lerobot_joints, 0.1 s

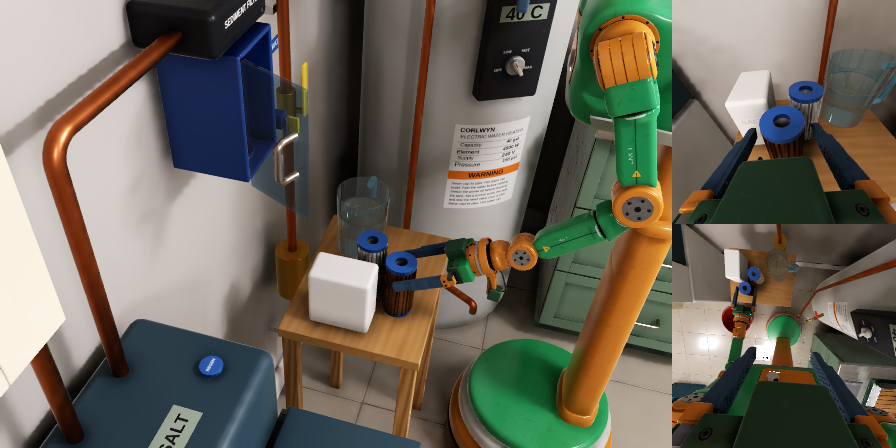R joints 152 3 -95 77 -29 101 -102, 228 19 1202, 0 0 -100, 0 -100 0, 80. L joints -26 7 1 78 -8 11 15, 344 223 729, 89 0 -46, 0 -100 0, 80. Torso joints 823. Camera 216 1123 1593, 22 -74 -64, -96 -30 1
{"right_j1.pos": 151.5, "right_j2.pos": 2.7, "right_j3.pos": -95.1, "right_j4.pos": 77.5, "right_j5.pos": -29.1, "right_j6.pos": 100.9, "right_j7.pos": -101.8, "right_grip.pos": 100, "left_j1.pos": -25.7, "left_j2.pos": 7.0, "left_j3.pos": 1.4, "left_j4.pos": 77.5, "left_j5.pos": -8.1, "left_j6.pos": 11.0, "left_j7.pos": 15.1, "left_grip.pos": 100, "t1.pos": 822.9}

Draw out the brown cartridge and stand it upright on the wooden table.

{"right_j1.pos": 151.6, "right_j2.pos": 2.8, "right_j3.pos": -95.0, "right_j4.pos": 77.5, "right_j5.pos": -29.1, "right_j6.pos": 100.9, "right_j7.pos": -101.8, "right_grip.pos": 100, "left_j1.pos": -30.9, "left_j2.pos": 6.8, "left_j3.pos": 2.1, "left_j4.pos": 82.1, "left_j5.pos": -8.0, "left_j6.pos": 11.5, "left_j7.pos": 14.9, "left_grip.pos": 100, "t1.pos": 822.9}
